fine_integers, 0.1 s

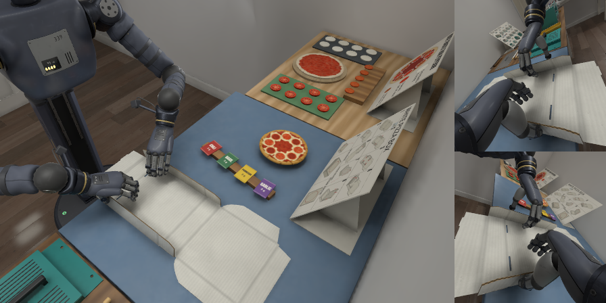R 528 -109 52, -2 20 -98, 45 88 17, 64, tips 11 2 124, 21 80 125, 4 81 125, -12 77 122, -28 80 109. L 517 28 52, 1 -20 -98, -59 79 -17, 65, tips 11 0 124, 21 -80 125, 4 -80 125, -12 -78 122, -28 -80 109. Base. Camera 1118 -333 821, -44 54 -72, 75 66 3
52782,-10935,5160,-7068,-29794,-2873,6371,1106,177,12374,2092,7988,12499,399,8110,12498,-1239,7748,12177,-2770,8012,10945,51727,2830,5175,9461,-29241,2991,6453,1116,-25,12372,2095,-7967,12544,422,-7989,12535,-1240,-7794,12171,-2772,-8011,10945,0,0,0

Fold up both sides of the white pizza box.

52958,-9924,4778,-9152,-28703,-3985,924,1706,4877,11474,2092,6088,12199,399,7110,12298,-1240,7663,12174,-2767,7890,10947,52118,1855,4795,11475,-28022,4186,1091,1716,-4725,11572,1995,-6167,12244,422,-7089,12335,-1241,-7643,12168,-2769,-7888,10948,-14,0,-4
